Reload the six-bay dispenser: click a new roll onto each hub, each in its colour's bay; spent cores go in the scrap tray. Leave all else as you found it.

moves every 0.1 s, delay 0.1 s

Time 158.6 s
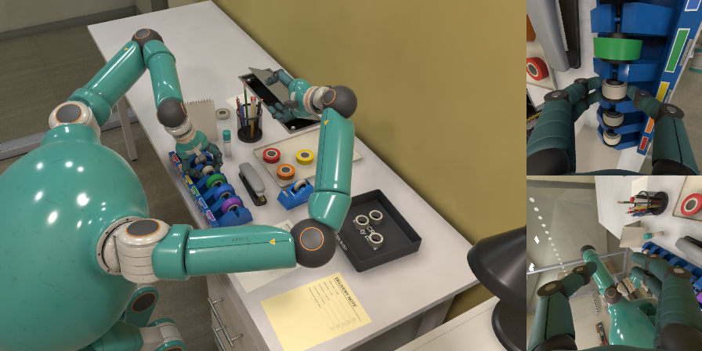C542 R505667507442540571524592468048t500467645i512532646m488532646e523681401 L460733511529594516416533457032t500525646i512476647m488475647e418668571

Lt500489496i500507497m500507497
Lt500483492i500512494m500512495
Lt500482493i500514495m500514496
Lt500481493m500515496
Li500514496
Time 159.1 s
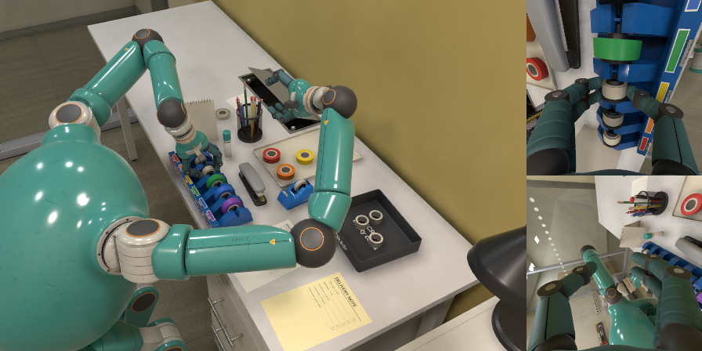C542 R505667507442540571524592468048t500467645i512532646m488532646e523681401 L460733511529594516416533457031t500524645i512477647m488475646e418668571

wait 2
L500497500
L500493500
L501483500499500500500
L502475501498497500500
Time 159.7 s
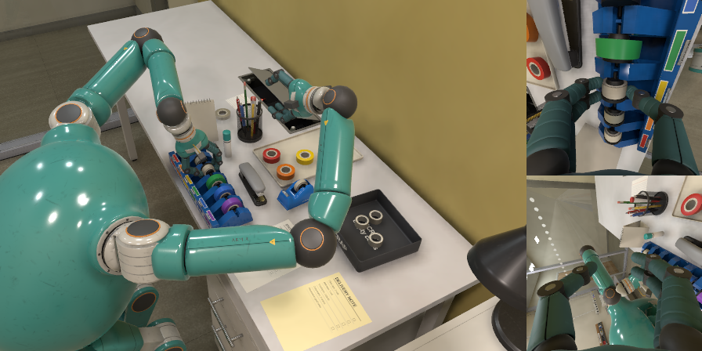C542 R505668507442540571524592468048t500467645i512532646m488532646e523681401 L460731511529594516416533457031t500524645i512477647m488475647e417667571

L504471501495490498500e490485499
L508472502492482497500e489485500
L511476503487473497500e490490500
L514480504484466497500
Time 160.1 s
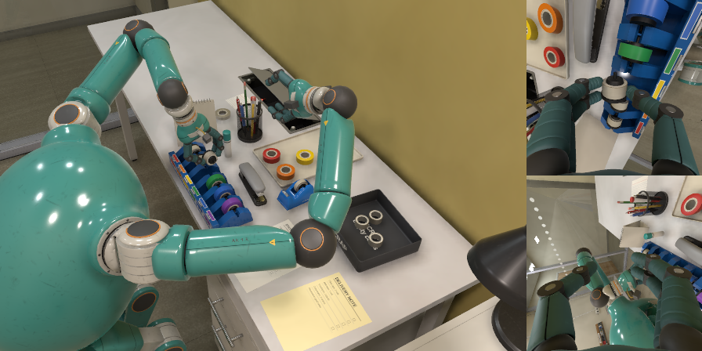C542 R505667506442540571524592468048t500467645i512532646m488532646e523682401 L463718511529595513428531438031t500524645i512477647m488475647e413661571

L515483504483464497500
L515483504483463498500
L515482504483463499500e495495500
L515481504483463499500e495495500
